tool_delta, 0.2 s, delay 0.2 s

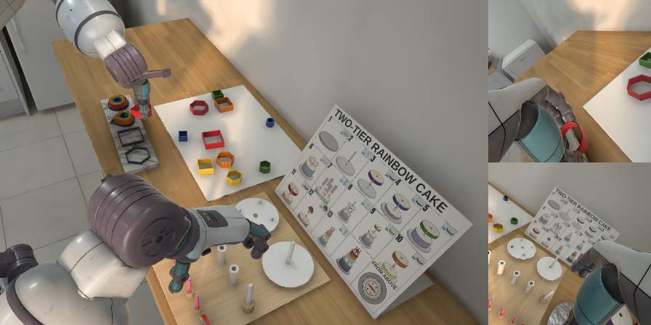R -14 583 352, 0 100 0, 84 0 54, 119, tips 21 -14 152, 30 130 154, 6 130 155. L -271 760 1005, 2 100 2, 26 2 -97, 49, tips 21 -22 153, 34 -91 155, 8 -92 154. Base. Camera 1711, 4 70 71, 100 -6 0

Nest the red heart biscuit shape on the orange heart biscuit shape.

R500500500500500500500t500500500i500500500 L439471511500497483486t501490499i499506499m500504499 B500500500
